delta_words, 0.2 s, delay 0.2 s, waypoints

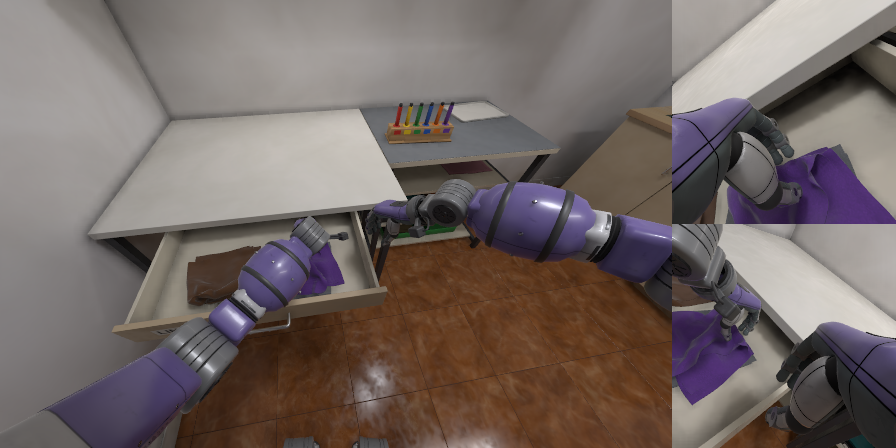R 113 473 374, -14 99 -2, -61 -7 79, 32, tips 15 24 125, 21 70 125, 4 70 125, -13 71 121. L -78 583 431, -2 100 8, 28 8 -96, 30, tips 15 -24 124, 24 -69 126, 6 -69 125, -10 -40 66. Base. Head 0 49. Camera 1330, 0 75 66, 100 0 0

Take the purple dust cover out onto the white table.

R right 5 away 3 cw 1 close 1t500500500i500500500m500500500r500500500 L right 2 down 29 away 3 tipaway 0 open 1t500500500m500500500r500500499 B500500500 E503500
